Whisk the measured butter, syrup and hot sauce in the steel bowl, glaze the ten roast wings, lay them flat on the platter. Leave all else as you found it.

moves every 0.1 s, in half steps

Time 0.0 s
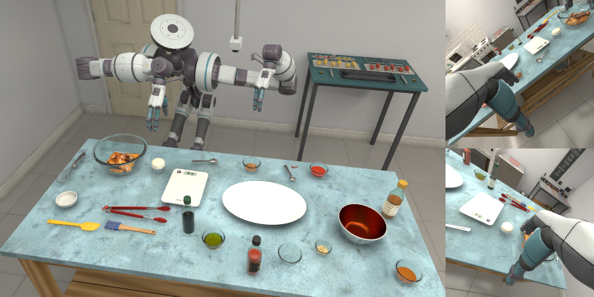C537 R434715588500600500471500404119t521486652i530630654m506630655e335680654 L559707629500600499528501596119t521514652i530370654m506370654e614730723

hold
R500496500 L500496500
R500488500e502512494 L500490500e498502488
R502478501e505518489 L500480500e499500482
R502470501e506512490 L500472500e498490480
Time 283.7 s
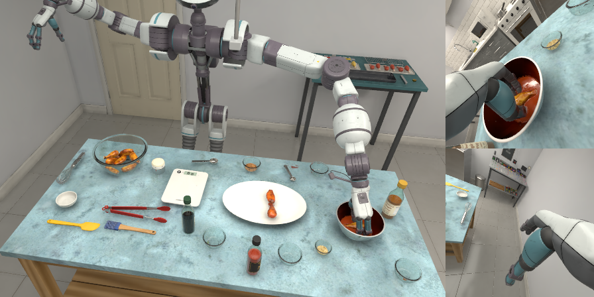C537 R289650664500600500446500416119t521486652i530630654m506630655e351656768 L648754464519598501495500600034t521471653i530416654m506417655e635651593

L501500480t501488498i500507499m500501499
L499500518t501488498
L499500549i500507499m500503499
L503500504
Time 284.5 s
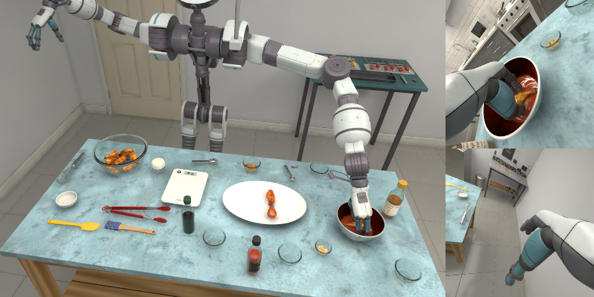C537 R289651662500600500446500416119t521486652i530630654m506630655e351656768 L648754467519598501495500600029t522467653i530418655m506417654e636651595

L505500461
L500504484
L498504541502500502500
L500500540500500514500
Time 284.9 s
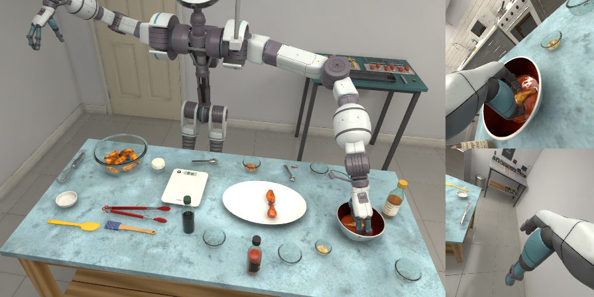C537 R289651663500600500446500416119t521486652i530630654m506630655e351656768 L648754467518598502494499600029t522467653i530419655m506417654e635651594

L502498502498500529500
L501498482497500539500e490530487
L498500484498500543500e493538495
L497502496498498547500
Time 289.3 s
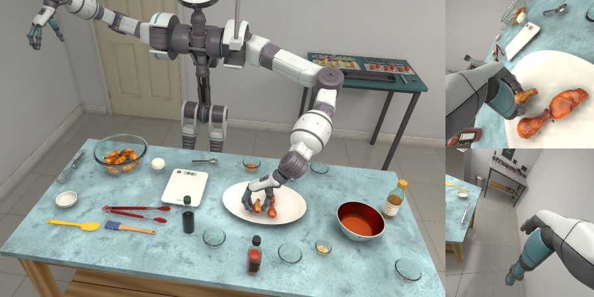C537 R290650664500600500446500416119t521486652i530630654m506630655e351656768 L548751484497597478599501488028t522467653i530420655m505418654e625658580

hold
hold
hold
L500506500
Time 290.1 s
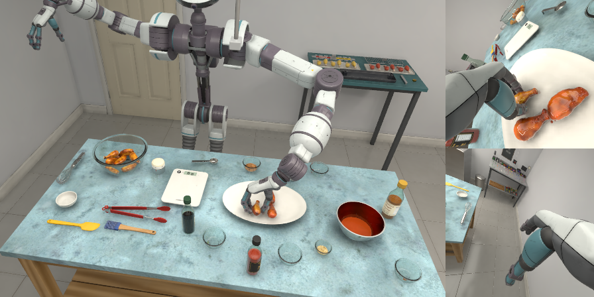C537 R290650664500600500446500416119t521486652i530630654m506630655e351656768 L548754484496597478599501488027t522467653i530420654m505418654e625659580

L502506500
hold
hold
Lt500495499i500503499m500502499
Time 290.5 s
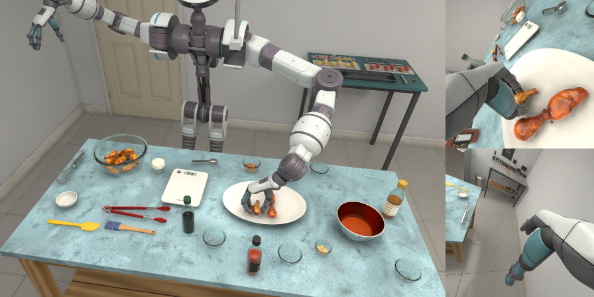C537 R289650664500600500446500416119t521486652i530630654m506630655e351656768 L548754484496597478599501488027t522467653i529420654m505418654e625659580

Lt501500500i500501500m500501500
Lt500501500i500499500m500499500
hold
Lt500501500i500498500m500498500
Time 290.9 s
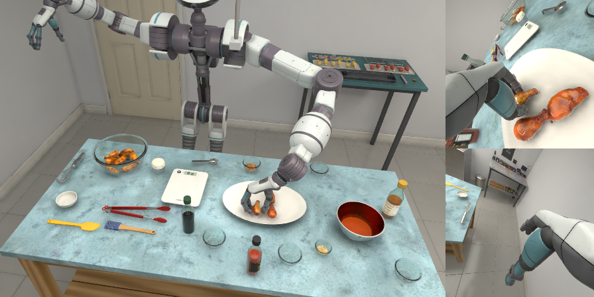C537 R289650664500600500446500416119t521486652i530630654m506630655e351656768 L548754484496597478599501488030t522469653i529420654m505417654e625659580

Li500497500m500498500
Lt500504500i500494501m500496500
Li500493501
Li500493501
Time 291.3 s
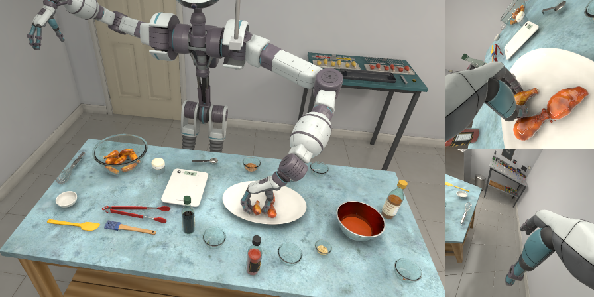C537 R290650664500600500446500416119t521486652i530630654m506630655e351656768 L548754484496597478599501488037t522472653i529417654m505413654e625659580

Lt500500499i500493501
Lt500499500i500494501
hold
L500488502i500495501
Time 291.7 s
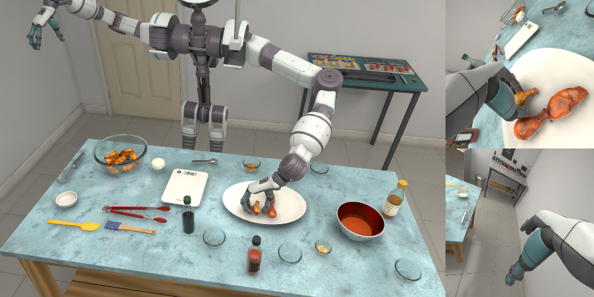C537 R289650664500600500446500416119t521486652i530630654m506630655e351656768 L548754484496597478599501488038t522472653i529414654m505413655e625659580

L499462506
L490436512500498500500i500499500e516470514
L472428518500494500500i500502500e514466512
L445438528504490499500e507472505
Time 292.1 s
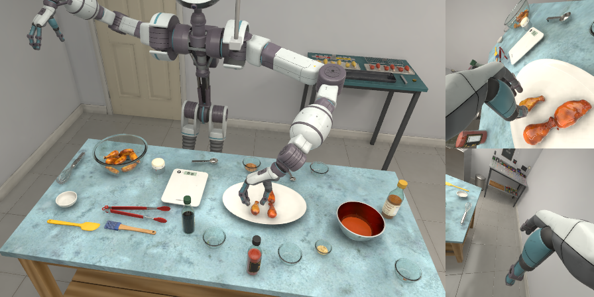C537 R290650664500600500446500416119t521486652i530630654m506630655e351656768 L545742487497597478600501490039t522472653i529412655m505413655e627655582

L412452537504486499500e497478494
L387468544506482499500m501500500e487482482
L375474546506480499500t499500500e480484473
L375472546506478499500e475482467
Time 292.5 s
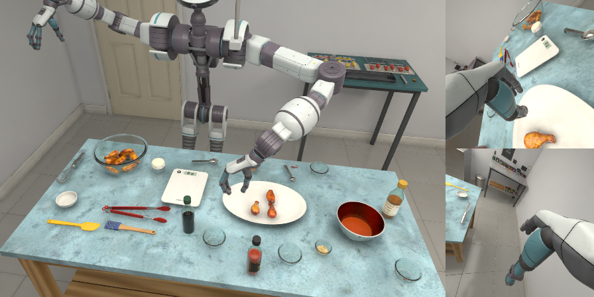C537 R289650664500600500446500416119t521486652i530630654m506630655e351656768 L522735495501598481600500503039t522472653i529413655m506413655e625650579

L375472548506478499500e468480460
L377472547506478501500e461480455
L375474548506478501500e453482450
L375478548506478501500e446484445
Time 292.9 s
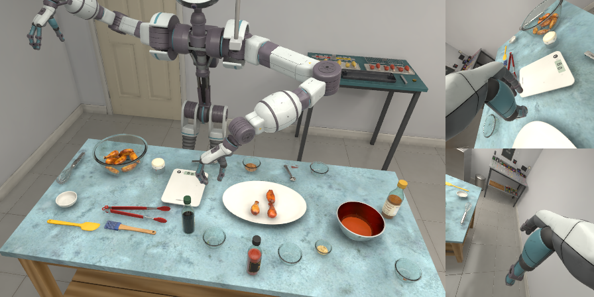C537 R290650664500600500446500416119t521486652i530630654m506630655e351656768 L498730505504599486598499519039t521472653i529413655m506413655e618646570

L375480548506480501500e437488440
L375484548506480501500e431494439
L375482548504478501500e423500438
L373484548504478501500e415504439
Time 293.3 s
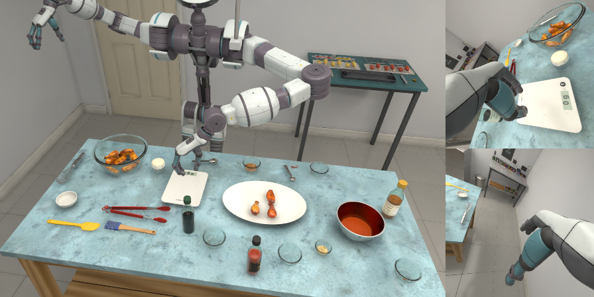C537 R290650664500600500446500416119t521486652i530630654m506630655e351656768 L472726515505599490594498533039t521472653i529413655m506413655e604645558

L376492550506478501500e407512438
L373490546505478503500e401512441
L375496548505478503500e393518442
L375496548505478503500e388520447
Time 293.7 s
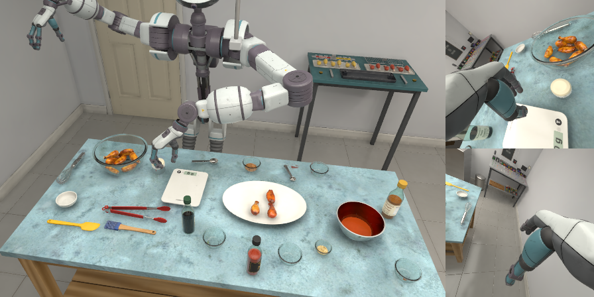C537 R289650664500600500446500416119t521486652i530630654m506630655e351656768 L447725525505600495588498547039t521472653i529413655m506413655e583647546

L375494546505478503500e380520452
L375494546505480503500e373518459
L373498548504480501500e368520466
L374496550504480501500e365520472
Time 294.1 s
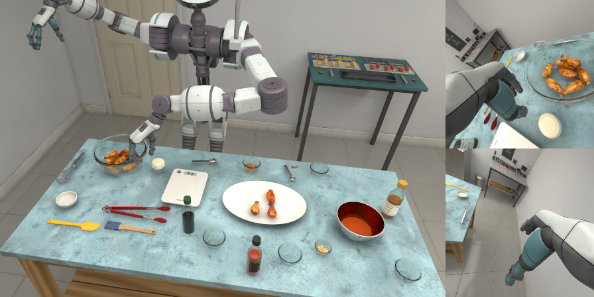C537 R290650664500600500446500416119t521486652i530630654m506630655e351656768 L421724534504600499580497559039t521472653i529413655m506413655e558651537

L373494548504478501500e362518481
L377498547505478503500e365518489
L381496545505480503500e368514496
L398496538502482502500e385512502
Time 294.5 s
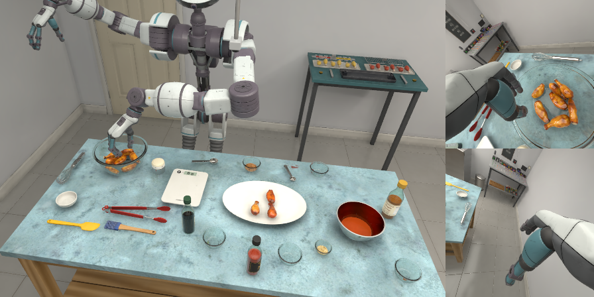C537 R289650664500600500446500416119t521486652i530630654m506630655e351656768 L397723544502600504571496570039t521472653i529413655m506413655e530654534

L420498531502486502500e410510507
L450498521500492502500
L479498509
hold
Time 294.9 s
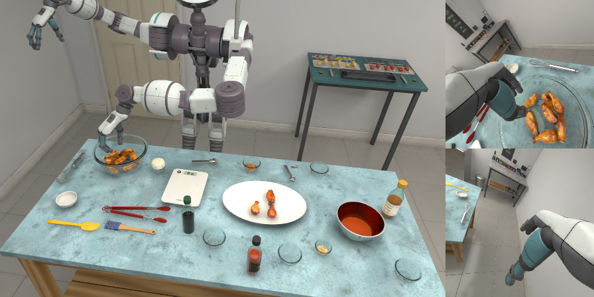C537 R289651664500600500446500416119t521486652i530630654m506630655e351656768 L388723547502600504567496574039t521472653i529413655m506413655e517655535

L502500498
hold
L500502500500502500500t500501500i501499500m500499500
L502502502500516500500
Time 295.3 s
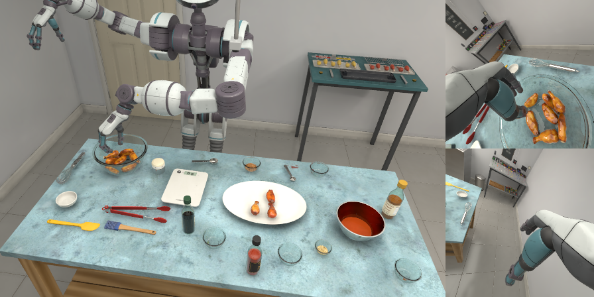C537 R289650664500600500446500416119t521486652i530630654m506630655e351656768 L388723547502600504568496573039t521472653i530412655m506412655e517655535

L506504503500534500500
L510504503500550502500
L512506502502560502500e540490494
L512506502502564502500e536486495
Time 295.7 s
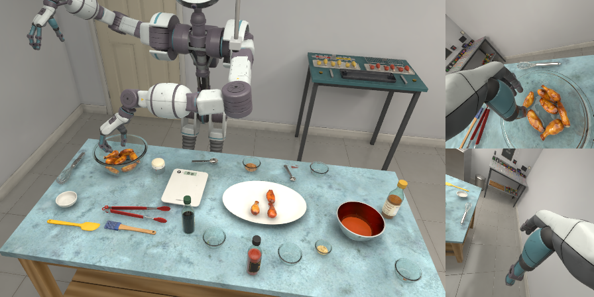C537 R290650664500600500446500416119t521486652i530630654m506630655e351656768 L390724548503600503589496545041t521473653i530412655m506412655e523655534

L511506505502564502500
L509504505500562502500
L509504505500562502500
L510504503502564502500
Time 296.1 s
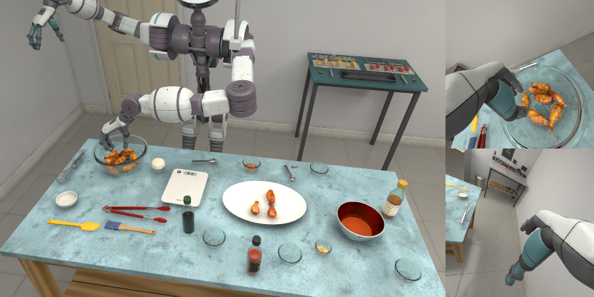C537 R289650664500600500446500416119t521486652i530630654m506630655e351656768 L392725549504600501600496503041t521473653i530412655m506412655e528653534

L510506503502564500500
L510506503502564500500
L511506505502562500500
L511508505502562502500
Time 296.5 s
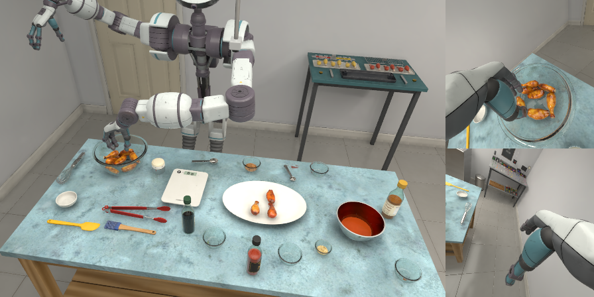C537 R290650664500600500446500416119t521486652i530630654m506630655e351656768 L394726549504600500592496460041t521473653i530412655m506412655e527659535

L511514505502560500500e473534508
L514544500502544500500e479538509
L517570494500526500500e491544509
L518590496e501552510
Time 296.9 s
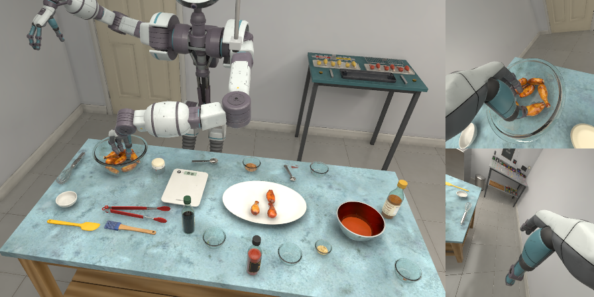C537 R289651664500600500446500416119t521486652i530630654m506630655e351656768 L397737549504600499577497437041t521473653i530412655m506412655e524667536

L512582496500504498500e499544508
L506566497e497534508
L502556502e497530506
L500546502e499524506
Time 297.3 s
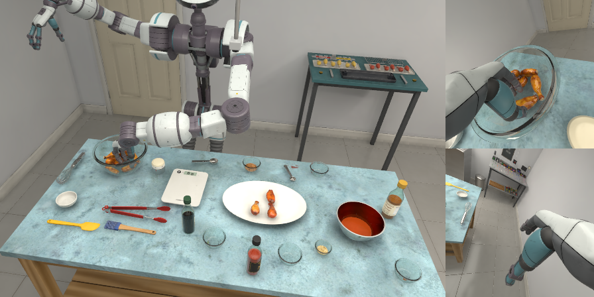C537 R290650664500600500446500416119t521486652i530630654m506630655e351656768 L398750549505600499577496436041t521473653i530412655m506412655e523675538

L500538500e499520506
L502524500e501512504
Le502504502
hold
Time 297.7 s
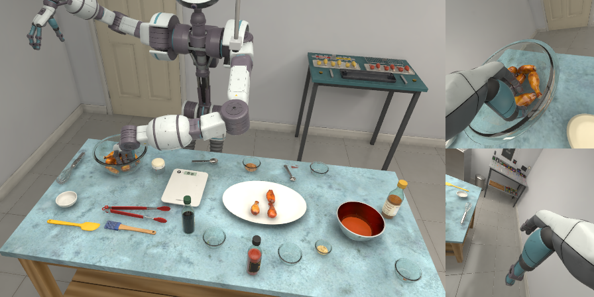C537 R290650664500600500446500416119t521486652i530630654m506630655e351656768 L398754549505600499577496436039t521471653i530412655m506412655e523678539

hold
L498506502502500502500t501502500
L499510504
L499508504502500502500
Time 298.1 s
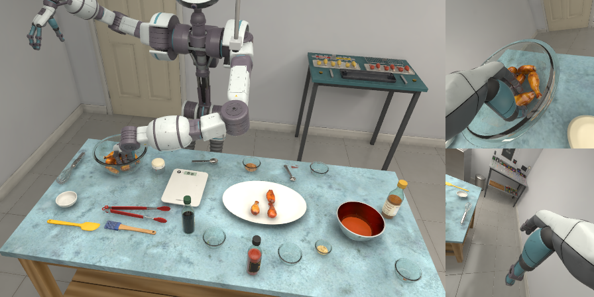C537 R289650664500600500446500416119t521486652i530630654m506630655e351656768 L398755549504600500577497436039t521471653i530412655m506412655e523679539

L500504500t501503501
Lt501504501
hold
Lt501505501
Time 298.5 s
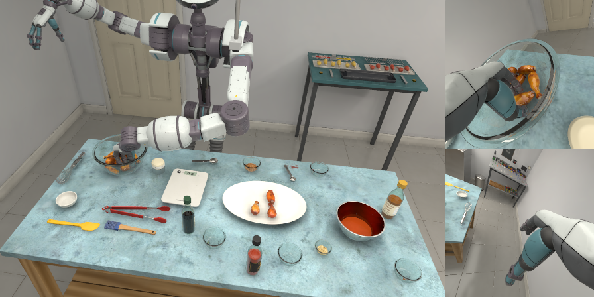C537 R289650664500600500446500416119t521486652i530630654m506630655e351656768 L398755549504600500577497436039t521471653i530412655m506412655e523679539

L502504500
L500506502500500502500
L499508504503500504500t501505501m499499500
L497508508505500505500
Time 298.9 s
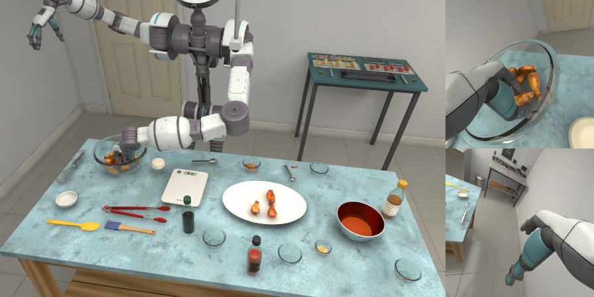C537 R290650664500600500446500416119t521486652i530630654m506630655e351656768 L397755550502600501577499436039t522472653i530412655m506413654e523680539

L495508509t500505500
L497508506502502502500
Lm500497500
Lm501496501
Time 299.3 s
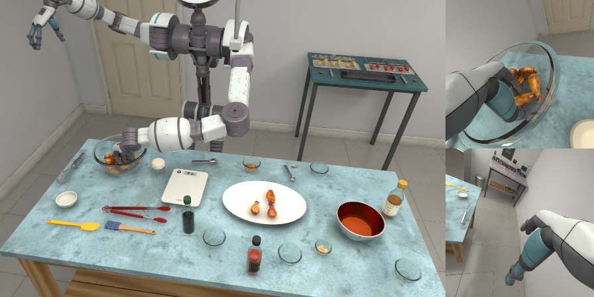C537 R290650664500600500446500416119t521486652i530630654m506630655e351656768 L397755551500600502577501436043t521476653i530412655m505414653e523681540

Lt501500500m501495501
Lt501499501
Lm501495502
Lt501498500i500503499m500499501
